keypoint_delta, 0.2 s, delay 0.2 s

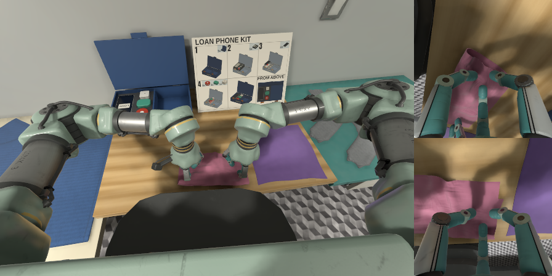R 112 525 265, 0 100 0, 90 0 -44, 27, tips 0 -23 145, 18 11 145, -18 10 144. L -65 525 255, 0 100 0, -90 0 44, 25, tips 0 22 145, 17 -10 144, -17 -10 144. Base. Head -4 53. Camera 546, 0 80 60, 100 0 0

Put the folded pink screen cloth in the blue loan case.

R473473543496501479503496471t500498501i504501502m496502502 L542473468497499506505499498t500502502i503498502m496498503 B500500500 E499500
